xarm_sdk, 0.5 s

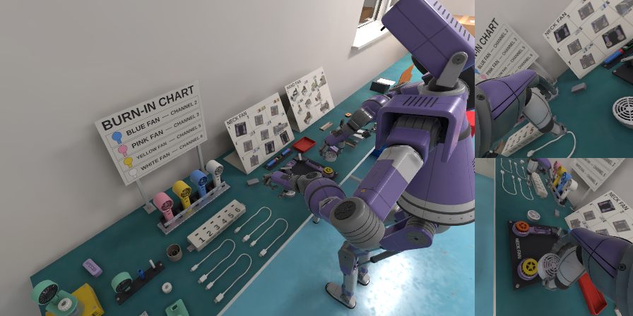R 330 -29 109, 0 0 -100, 65 76 0, 51, tips 15 14 124, 24 79 125, 6 80 125, -10 42 57. L 398 335 108, 37 14 -92, -93 -2 -37, 67, tips 15 -6 124, 24 -87 125, 6 -88 125, -10 -40 66. Base. Camera -23 918 899, 56 -51 -65, -70 -71 -5
right.set_servo_cartesian([330.0, -29.3, 109.2, 179.8, 0.2, 139.1])
right.set_gripper_position(448)
right.move_thumb(14.9, 14.1, 124.3)
right.move_index(24.0, 79.3, 125.4)
right.move_middle(6.5, 79.9, 124.9)
right.move_ring(-10.0, 42.2, 56.6)
left.set_servo_cartesian([398.0, 335.1, 107.7, -157.9, 7.3, -86.0])
left.set_gripper_position(590)
left.move_thumb(14.9, -6.0, 124.2)
left.move_index(24.1, -87.3, 125.1)
left.move_middle(6.4, -87.9, 125.4)
left.move_ring(-9.9, -40.3, 66.2)
base.move(0.0, 0.0, 0.0)

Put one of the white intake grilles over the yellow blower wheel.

right.set_servo_cartesian([312.2, -3.9, 65.3, 180.0, -0.1, 154.1])
right.set_gripper_position(319)
right.move_thumb(17.0, 37.2, 119.8)
right.move_index(22.6, 67.1, 123.6)
right.move_middle(6.4, 68.4, 122.2)
right.move_ring(-10.0, 43.0, 55.7)
left.set_servo_cartesian([397.8, 335.2, 107.5, -157.9, 7.2, -86.0])
left.set_gripper_position(588)
left.move_thumb(15.0, -5.9, 124.4)
left.move_index(24.1, -87.1, 125.1)
left.move_middle(6.5, -88.4, 125.5)
left.move_ring(-9.9, -40.3, 66.3)
base.move(0.1, 0.0, 0.0)
